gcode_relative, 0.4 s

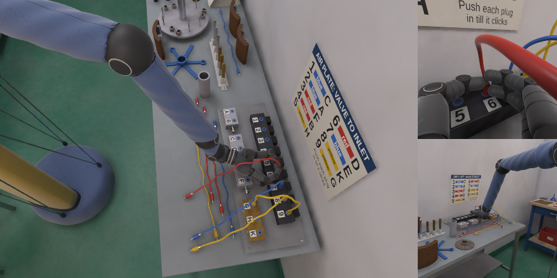R 27 -1266 71, -8 -99 -14, -100 9 -3, 0, tips 0 -15 159, 15 4 160, -15 12 161. Base. Camera -386 -1089 1041, 46 11 -88, 20 -98 -1

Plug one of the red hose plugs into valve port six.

G91 G1 X1.7 Y-4.3 Z8.4 A-2.0 B-0.5 C0.1 S0.0
